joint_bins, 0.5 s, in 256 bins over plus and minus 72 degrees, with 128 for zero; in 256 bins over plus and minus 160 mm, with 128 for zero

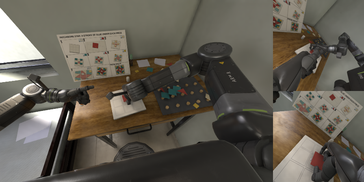R joints 92 25 -107 125 -137 77 -76, 381 -6 1006, 0 7 -100, 99 14 1, 28, tips 17 18 107, 17 77 108, 6 45 64, -10 42 58, -22 41 52. L joints 45 69 -57 107 148 -63 6, 309 162 1112, -71 -69 -17, -71 67 21, 0, tips 54 -100 78, 23 -47 56, 6 -38 55, -12 -36 52, -28 -42 65. Torso joints 389. Base. Head -10 52. Camera 66 -11 1474, 60 -11 -79, -17 -98 0

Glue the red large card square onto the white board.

125 126 126 128 124 129 131 34 128 128 128 128 129 128 128 128 128 128 128 128 128 128 128 128 128 128 128 128 128 128 0 128 128 128 128 128 128 128 128 128 128 128 128 128 128 128 128 128 128 128 128 128
